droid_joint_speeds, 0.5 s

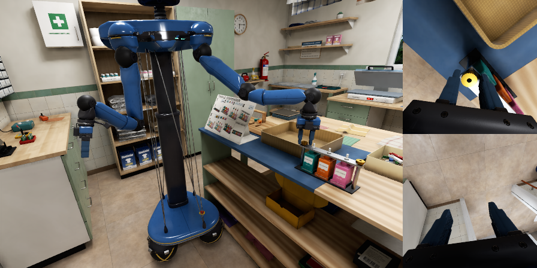R joints 46 -3 134 0 -112 34, 326 -471 181, 22 -23 -95, 96 20 18, 69. L joints 30 49 48 0 -96 -72, 613 525 141, 0 0 -100, 66 75 0, 36. Torso joints 796. Base. Camera 1264 -247 555, -88 32 -36, 36 93 -5

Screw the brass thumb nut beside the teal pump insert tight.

[0.00, 0.00, 0.00, 0.00, 0.00, 0.00, 0.27, 0.00, 0.00, 0.01, 0.00, 0.00, 2.06, 0.61, 0.000, 0.000, 0.000, 0.000]
